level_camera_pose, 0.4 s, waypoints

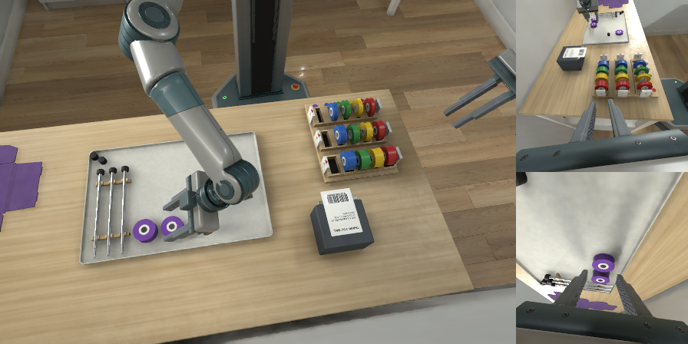R -203 729 210, -66 75 -10, 15 0 -99, 66. L 499 619 450, -63 74 -22, -32 1 95, 28. Base. Camera 786, 2 90 43, 100 -2 0
R449682302434575490515500401066 L625655363437574478468501595028 B500500500

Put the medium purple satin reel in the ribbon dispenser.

R450691302434575490515500401066
